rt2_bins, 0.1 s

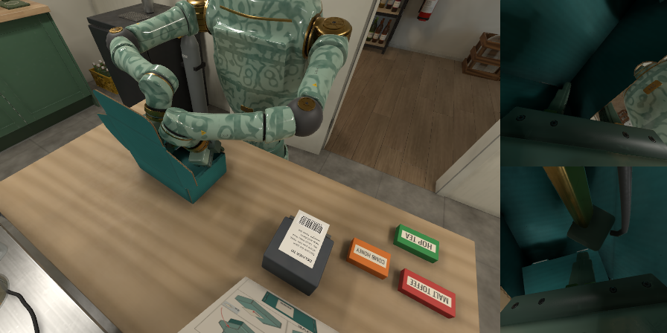R 554 -69 64, 31 -8 -95, 95 4 30, 0. L 449 77 38, -49 9 -86, -82 -37 43, 47. Base. Camera 829 408 550, -58 -33 -74, -52 86 2

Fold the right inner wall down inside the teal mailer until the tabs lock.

0 128 125 122 122 130 137 254 128 128 128 128 128 128 149 128 128 128
